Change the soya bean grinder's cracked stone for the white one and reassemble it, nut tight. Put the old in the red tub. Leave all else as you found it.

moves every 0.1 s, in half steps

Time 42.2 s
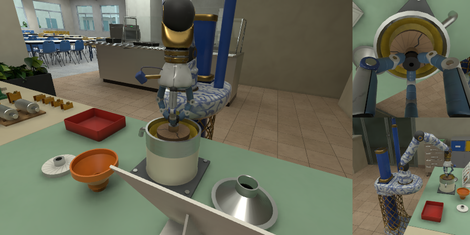C525 R502556369500600500509500600025t500480645i518511645m482510645e494451437

R502474501500504500500t500513494i480491489
R511470504500516500500
R525472508500528500500i481491490m519490490
R546482515500534500500
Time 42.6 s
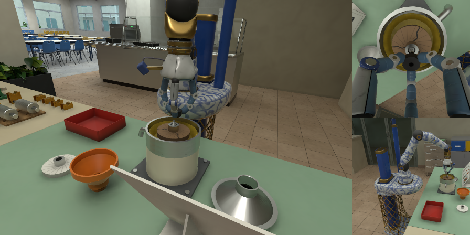C525 R504551369500600500520500598025t500480645i518511645m482510646e497449440

R565494519501534498500t500513494m518490490
R581508522501534498500
R589516525501536498500
R594524528500536500500
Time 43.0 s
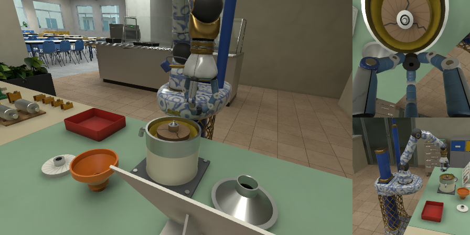C525 R520552374500600500544500590025t500480645i518511645m482510646e503447442

R592530528500536500500
R588540527501536498500
R582550525501536498500
R573562522501534498500
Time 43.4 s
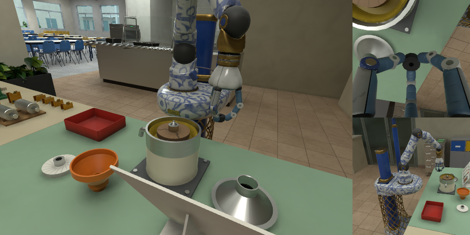C525 R538560380499600500566500575025t500480645i518511645m482510646e511448438

R563574518501534498500
R548584514499536497500
R537588510498536499500
R527590509498536499500e546538454
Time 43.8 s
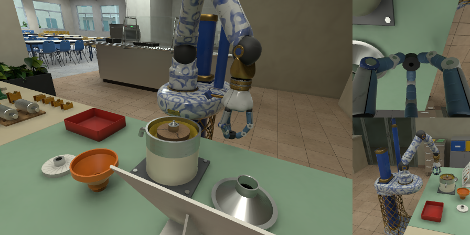C525 R549577383500600500583500555025t500480645i518511645m482510646e519455428

R517590506500536500500e546542456
R508580502500534500500e540540462
R502564501498534499500
R499544502498536499500t500512494i482492490
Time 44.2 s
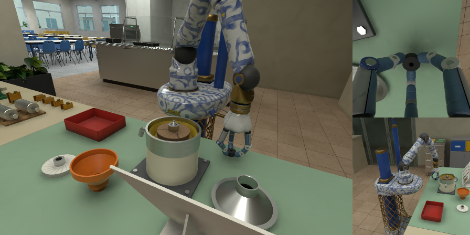C525 R552594384500600501595500532025t500480645i518511645m482510646e527463420

R499528502498534499500
R500514500498520499500
hold
hold
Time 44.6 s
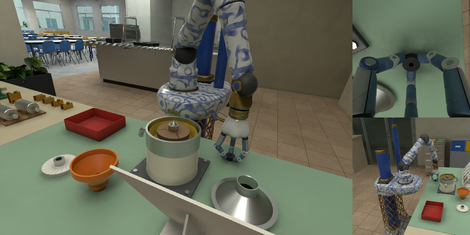C525 R552598384500600500599500517025t500479645i518510645m482510646e530465419

R500500500t500509496i486494494m514493493
Rt500503499i495498498m505497498
R500500500t500499500i501500500m499500500
R500496500t500499500i501501500m499500500
R500484500t500498500i501501500m499501500
R498468499t500498500i501501500m499501500
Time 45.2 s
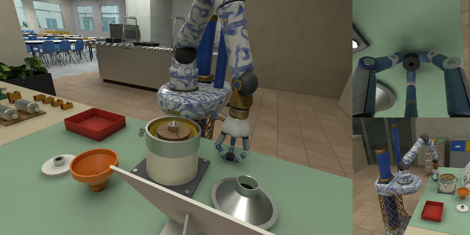C525 R552597384500600500599500517030t500477645i520512645m480511646e529464420

R498446499t500496500i503502500m497502500
R496428499501502498500m496502500
R488412498501510498500t500497500i504502500m496502500
R477402494502516501500t500497501i503502501m497502500
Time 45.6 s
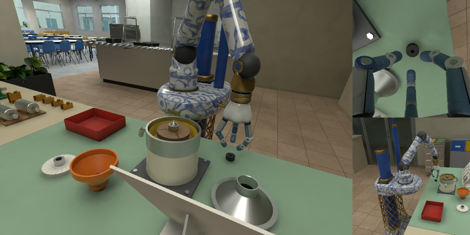C525 R551582384501600499599499514038t500473645i523513645m476513646e524456428

R463400490502520501500
R452406485502522501500t500498501i502501501
R437416482502522501500
R425426478502522501500
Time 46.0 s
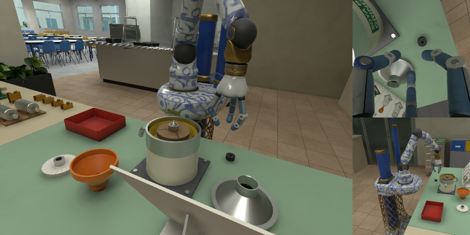C525 R541563381500600500600500499043t500471646i525515646m475515646e518448439

R416436475500522500500
R408446472500522500500
R404456473502522501500
R402466472501522503500
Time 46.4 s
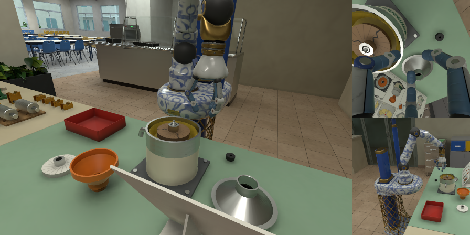C525 R525552376501600500599499485043t500471647i526515647m475515646e512446444

R406478472499522502500
R414490474500520500500
R431510480500522500500
R452530486499522502500
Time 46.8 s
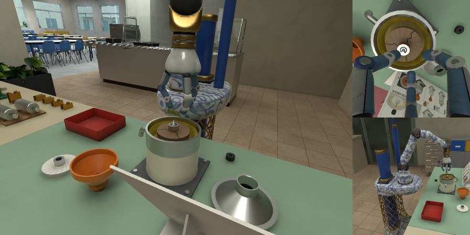C525 R505549370501600500594499467043t500470647i526515647m475515646e507447441

R475548494499522502500
R490556497500520500500
R498550499500512500500e506512475
R500536500
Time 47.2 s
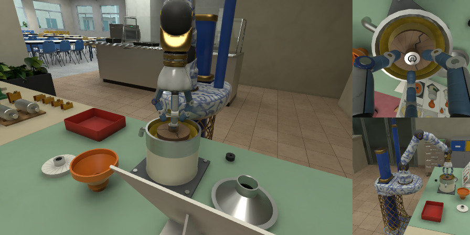C525 R501559369501600500589500455043t500470647i526515647m475515646e506450435

R502520501
hold
hold
hold
hold
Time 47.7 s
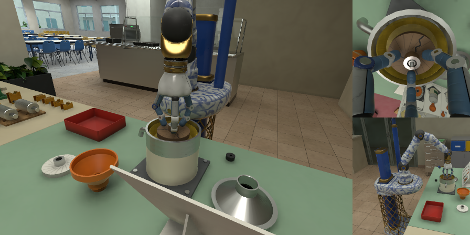C525 R502562369500600500589500455043t500470647i526515647m475515646e507451434

R499500502t500503500i498499500m501499500
R499502502t500508500i493496500m506496500
Rt500512500i490494500m509495500
Rt500505500i491495500m509495500
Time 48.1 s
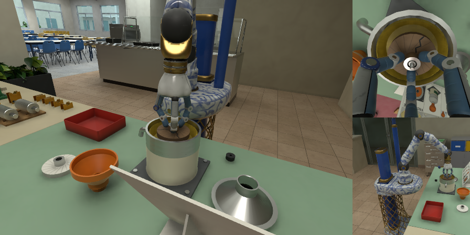C525 R502562369500600500589500455030t500478647i520512647m479512646e507451434

Rt500505500i495497500m504498500
R500500500499500502500t500504498i495497497m503498498
Rt500513495i485491492m514492493
R500498500t500520490i476486485m523487486
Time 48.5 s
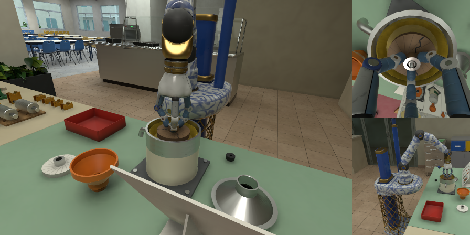C525 R502562369500600500589500455024t500481647i518510647m482510646e507451434

R500482500t500522488i473484482m525486483
R500464500t500515492i480488488m518489489
R499442502t500516492i478486487m519489489
R499426504t500518490i476485484m521488487
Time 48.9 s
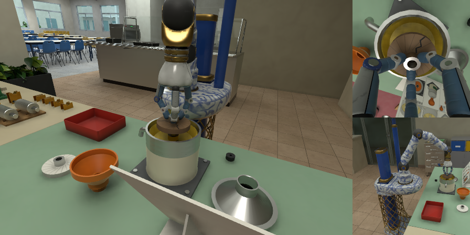C525 R501554369500600500589500455023t500481646i518511647m483509646e507449437

R491426508t500521489i474483482m524487485
R478440516
R456462532
R435480546t500520489
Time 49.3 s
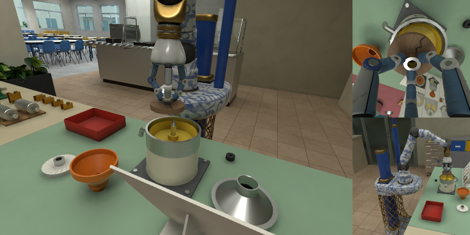C525 R497543372500600499589500455023t500482646i517511646m483510645e507445445

R420498558
R413512562
R410522563
R409528565
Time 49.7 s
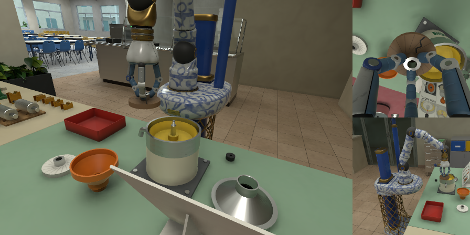C525 R477546387500600499589499455023t500482646i517511646m483510645e503443452

R411528566
R412528564
R412530564
R412532564
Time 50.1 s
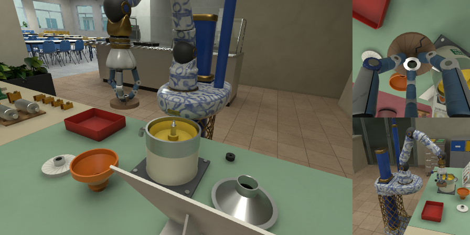C525 R458553400501600499589499455023t500482646i517511646m483509645e498443454

R412532564
R412532564
R412534564
R412536564501500503500i475482482
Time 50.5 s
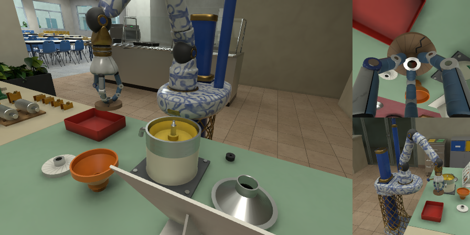C525 R439561413501600499589499455023t500482646i517511646m483509645e489446453

R414538563
R417540561
R423542555
R434542548e449530488
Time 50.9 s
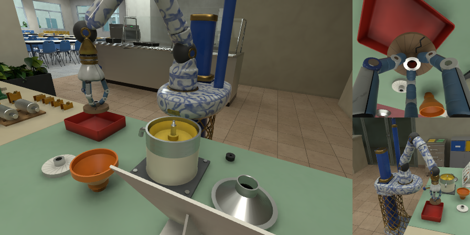C525 R422570425501600499589499455023t500482646i518511646m483510645e477451451

R456540532e460526487
R475534517e471522491
R489520507e485512495
R497506503e494504498
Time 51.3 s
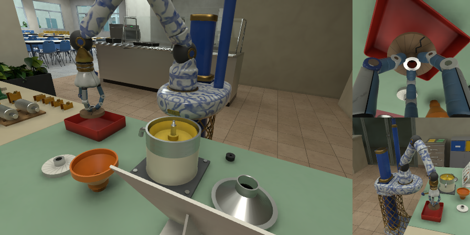C525 R417576429500600499589500455023t500482646i518510646m483510645e470455449

hold
hold
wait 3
R503496499
hold
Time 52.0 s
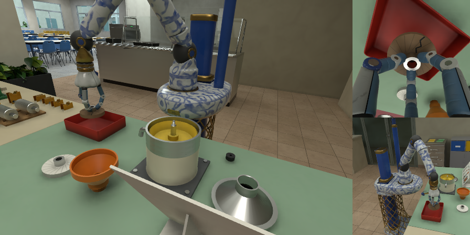C525 R417576429500600499589500455023t500482646i518510646m483510645e470455449

hold
hold
R504502508
R508508515i475481482m524488485
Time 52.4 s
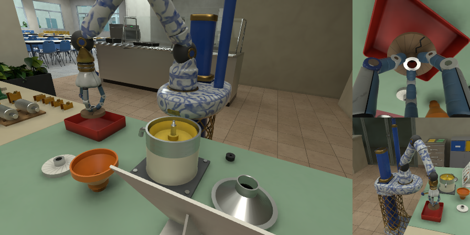C525 R418577430500600500589500455023t500482646i518510646m483510645e470455450

R506526513
R504546508503500499500
R501560503
R500564500500500500500
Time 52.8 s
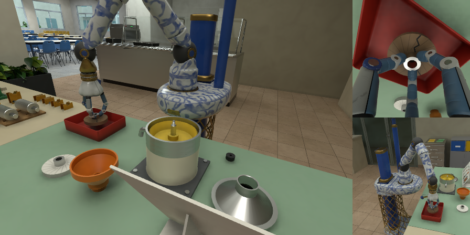C525 R419587431501600501589500455023t500482646i519508646m485512645e466459448

R500550500i473485482m522485486
R500532500i472486482m520483486
R502514501
hold
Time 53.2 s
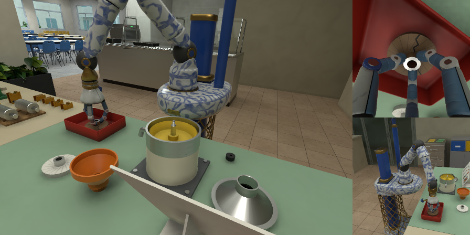C525 R419593431500600500589500455023t500482646i519507646m485512645e461463446

Ri472487482m520483486
hold
R500502500t500516492i478491488m516487490
Rt500506498i492496497m506495497
R500498500t500499500i501500500m500501500
Rt500499500i501500500m499500500
R500498500t500499500i501501500m499500500
R500484500t500498500i501501500m498501500
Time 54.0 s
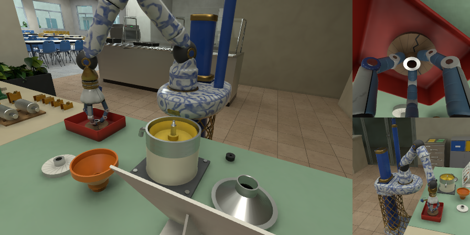C525 R419593431500600500589500455028t500479647i521508647m483513646e461463446

R500468500t500494500i504503500m495502500
R500452494t500488500i508507500m489505501
R498444480t500484500i512509500m485507501
R496448453t500485500i513510500m485507501
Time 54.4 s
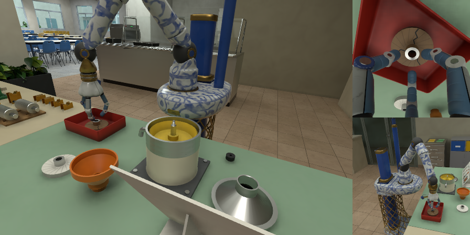C525 R419584429500600500589500455049t500467647i528515647m473517647e466458448

R496460429m490504500
R494476408
R492488394
R492496388t500499500e502534442
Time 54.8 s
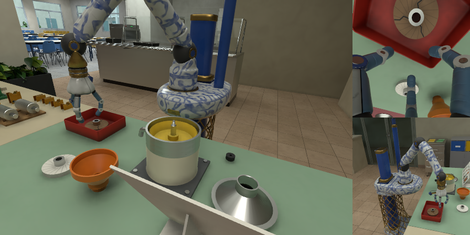C525 R417578411500600501589500455069t500458647i537521647m463521647e469460441

R492502388
R492508388
R494510389
R493514391
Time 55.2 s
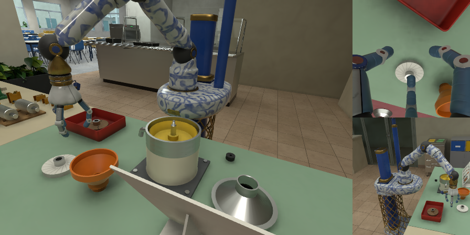C525 R416579388501600501589500455070t500457647i537521647m463521647e468470428

R493516393
R494520403
R494522420
R495526446
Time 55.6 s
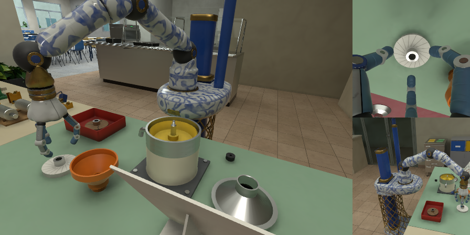C525 R415583369501600501589500455070t500457647i537521647m463521647e466485418

R495526469
R498518487
hold
hold
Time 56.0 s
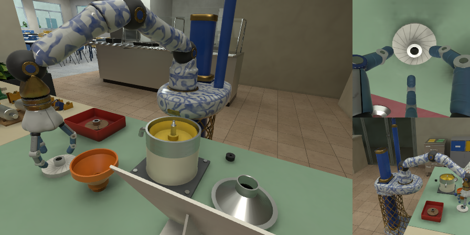C525 R414587363500600501589500455070t500457647i538521647m463521647e465490416

hold
hold
R503500509
R506504519
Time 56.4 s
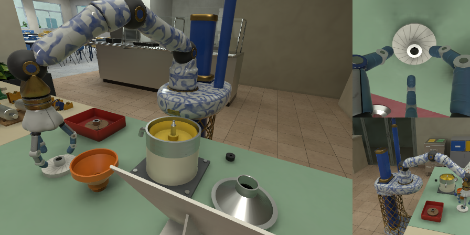C525 R414587364500600500589500455070t500457647i537521647m463521647e465489416

R507516517
R503526509
R503530505500500500500
R501526503
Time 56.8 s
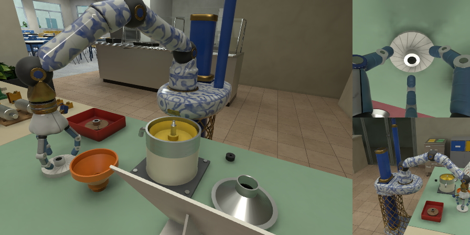C525 R415592366500600500589500455070t500457647i538521647m463521647e465489416

R500516500
hold
hold
hold
Rt500506500i495497500m505497500
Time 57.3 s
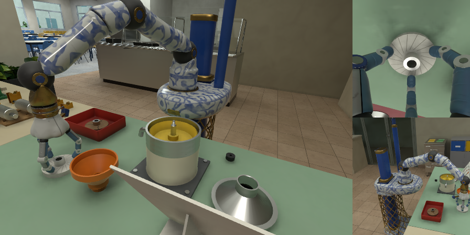C525 R415594366500600500589500455070t500457647i538521647m463521647e464490416

R499502502t500511500i490495500m510494500
Rt500512500i489494500m510494500
Rt500513500i489494500m511494500
Rt500513500i489494500m511494500
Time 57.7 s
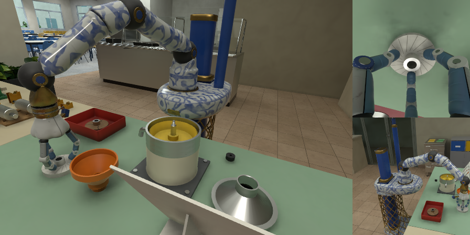C525 R415594366500600500589500455044t500471647i527515647m474515647e464490416

Rt500512500i489494500m511494500
Rt500506500i495497500m505497500
Rt500504500i495497500
Rt500507497i491495496m509495496
Rt500514493i483490490m518489490
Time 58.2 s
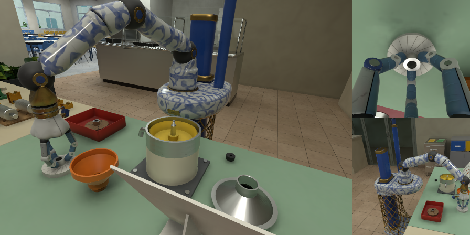C525 R415594366500600500589500455025t500481647i518511647m482511647e464490416

Rt500515492i481489489m520488489
R500496500t500514493i482490490m519489490
R502480501i482490489m519489489
R504462499t500514493i481490489
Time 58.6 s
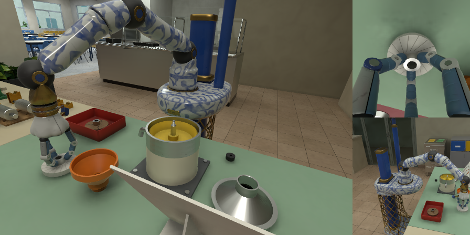C525 R415592366500600500589500455023t500482646i517510646m482510647e465489416

R508442501t500516492i479488488m522488487e519466506
R516426501t500518491i477487486m525487485
R534414500t500520489i475485483m527485482
R549408503
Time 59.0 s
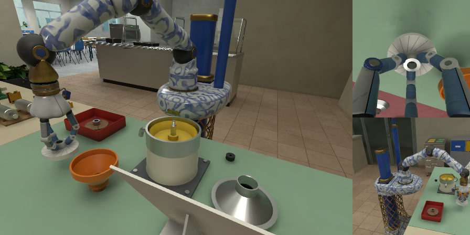C525 R419579366500600500589500455023t500483646i517510646m482510647e470480419

R565412502m527486482
R577422502i475486484
R588432501
R594440501
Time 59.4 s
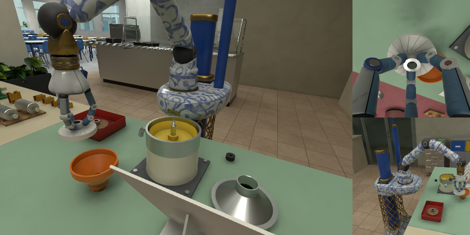C525 R437561367499600500589500455022t500483646i517510646m482510646e481465424

R601448501
R602454502501500498500
R604460502
R606464503
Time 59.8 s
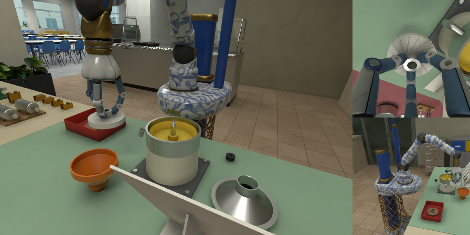C525 R458552368499600500589500455022t500483646i517510646m482510646e493455431

R609468502
R609472502
R609474502e548478526
R609478502
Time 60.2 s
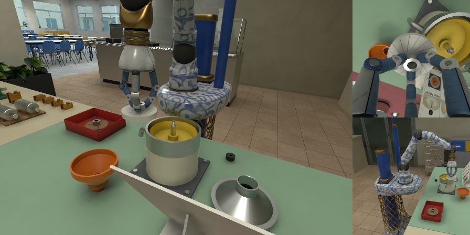C525 R481547368499600500589501455022t500483646i517510646m482510646e503449437

R604482502
R594488503
R575496501m528487483
R554506501
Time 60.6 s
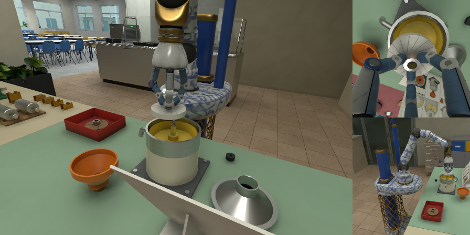C525 R498545369499600500589501455022t500483646i517510646m482510646e510447441

R529516501
R512522502
R502516501
R500504500
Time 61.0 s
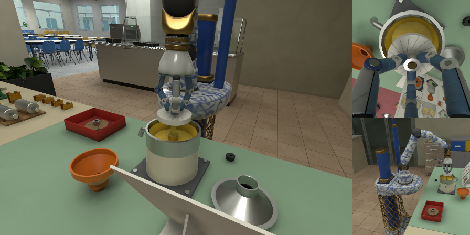C525 R502549369500600500589501455022t500483646i517510646m482510646e511448440

R500498500498500499500
hold
Ri474487484
hold
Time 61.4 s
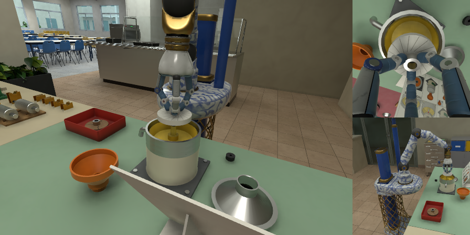C525 R502549369500600500589500455022t500483646i517510646m482510646e511448440

R497500501
R497504501
R499508502
R499510502
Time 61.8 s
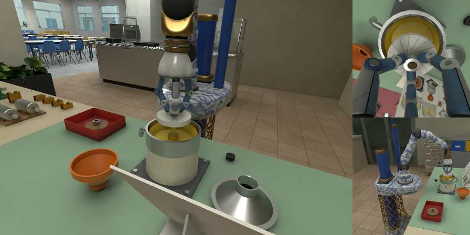C525 R502551369500600500589500455022t500483646i517510646m482510646e511448439

R499510502
R500508500
R500508500
R500508500
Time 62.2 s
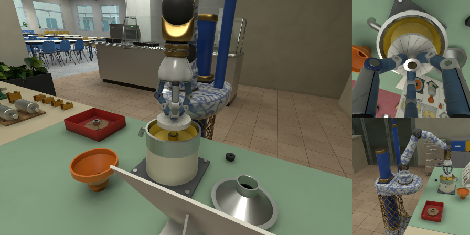C525 R501553369500600500589500455022t500483646i517510646m482510646e511448438

R500508500
R500508500
R500510500
R499510502
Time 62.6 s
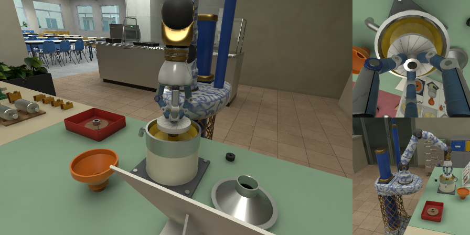C525 R502556369500600500589500455022t500483646i517510646m482510646e510449437

R499510502
R500510500
R500508500
R500508500
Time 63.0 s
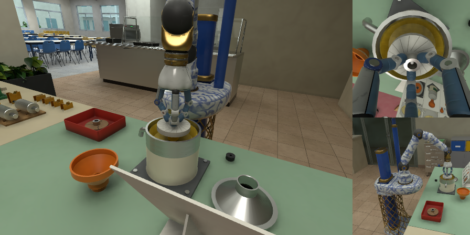C525 R502558369500600500589500455022t500483646i517510646m482510646e510450436

R499508502
R500510500
R500510500
R500508500
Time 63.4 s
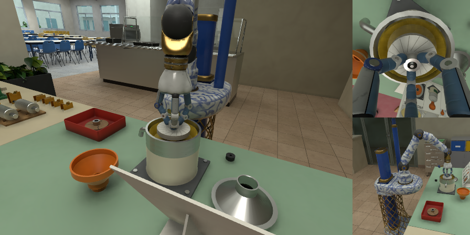C525 R502561369500600500589500455022t500483646i517510646m482510646e510450435

R500508500
R500510500t499518490i474488483m528488482
R500510500
R500508500
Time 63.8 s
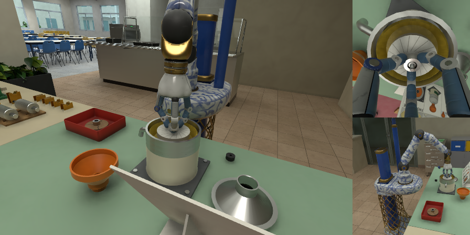C525 R501563369500600500589500455022t500483646i517510646m482511646e510451434

hold
R500504500
R500498500
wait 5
Rt500509496i486493493m515493493
R500498500t500500499i499500500m501500500
Rt500499500i501500500m499500500
R500496500t500499500i501501500m499501500
